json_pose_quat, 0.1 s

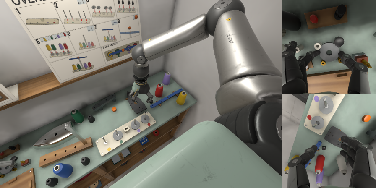R 494 -284 151, 2 -3 -100, 80 60 0, 65, tips 0 -42 145, 23 40 147, 0 40 146, -23 39 147. L 582 479 18, 14 -2 -99, -24 -97 -1, 49, tips 0 35 145, 23 -88 140, 0 -32 146, -23 -79 144. Base. Camera 120 -40 753, 53 -34 -78, -54 -84 0
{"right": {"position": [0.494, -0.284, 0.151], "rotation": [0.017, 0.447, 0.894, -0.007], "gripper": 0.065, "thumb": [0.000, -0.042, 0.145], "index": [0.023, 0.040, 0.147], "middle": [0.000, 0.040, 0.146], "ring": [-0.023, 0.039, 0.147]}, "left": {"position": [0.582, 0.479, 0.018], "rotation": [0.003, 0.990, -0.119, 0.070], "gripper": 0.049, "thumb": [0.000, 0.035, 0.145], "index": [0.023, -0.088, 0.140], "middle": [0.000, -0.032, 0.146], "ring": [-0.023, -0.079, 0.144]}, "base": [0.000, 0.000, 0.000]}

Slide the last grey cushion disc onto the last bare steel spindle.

{"right": {"gripper": 0.064, "index": [0.023, 0.041, 0.147]}, "left": {"position": [0.581, 0.478, 0.029], "rotation": [0.004, 0.991, -0.118, 0.069], "gripper": 0.034, "thumb": [0.000, 0.024, 0.143], "index": [0.023, -0.082, 0.143], "middle": [0.000, -0.015, 0.142], "ring": [-0.023, -0.079, 0.145]}}
